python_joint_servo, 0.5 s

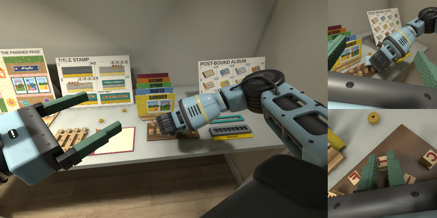R joints 116 37 -120 100 -137 91 131, 573 -336 839, 42 -63 -65, -83 -56 0, 16. L joints 65 15 -25 137 -122 67 1, 419 -11 1161, 38 -92 -7, -92 -37 -9, 110. Torso joints 412. Base. Camera 187 -39 1328, 68 -35 -64, -46 -89 0
right.servo_j([2.018, 0.648, -2.086, 1.744, -2.391, 1.595, 2.291])
right.gripper.move(0.016)
left.servo_j([1.138, 0.267, -0.430, 2.399, -2.133, 1.163, 0.022])
left.gripper.move(0.110)
torso.move(0.412)
base.move(0.000, 0.000, 0.000)

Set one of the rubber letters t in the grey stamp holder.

right.servo_j([2.082, 0.699, -2.049, 1.800, -2.344, 1.653, 2.252])
right.gripper.move(0.009)
